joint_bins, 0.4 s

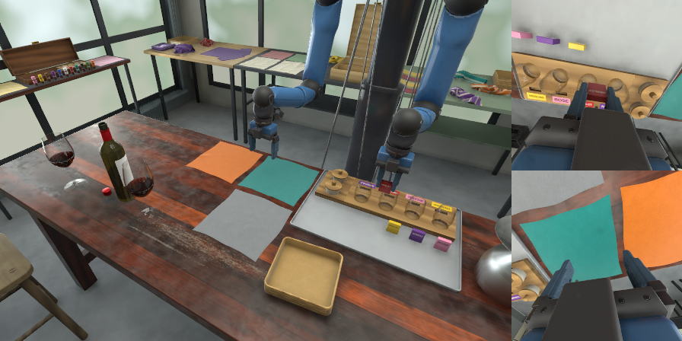R joints 5 3 105 0 -108 -5, 451 -250 125, 0 0 -100, 0 -100 0, 94. L joints -2 -4 115 0 -111 8, 404 204 140, 0 0 -100, 10 -99 0, 35. Torso joints 781. Base. Camera 1229 299 724, -65 -49 -59, -59 80 -1

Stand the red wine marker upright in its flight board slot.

128 128 128 128 128 128 255 131 86 165 128 133 125 78 128 128 128 128
